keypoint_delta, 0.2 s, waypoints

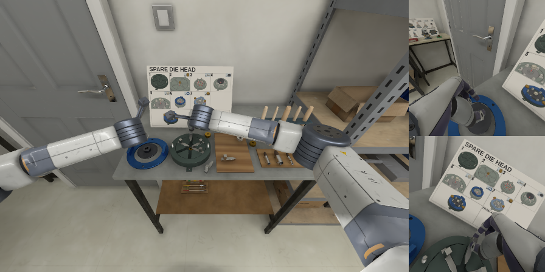R -60 459 531, -19 97 17, 0 -17 98, 1, tips 15 36 124, 16 57 125, 7 45 63, -10 42 56, -22 41 51. L -253 432 465, 20 82 54, 94 0 -34, 12, tips 15 -28 124, 15 -66 126, 7 -44 74, -10 -40 66, -21 -40 59. Base. Head 0 43. Camera 1382, 0 68 73, 100 0 0

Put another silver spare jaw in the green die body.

R500501500501500503501502494t502515495i502485494m500500500r500500500l500500500 L500500500504500499495500502t500500500i500500500m500500500r500500499l500500500 E499500
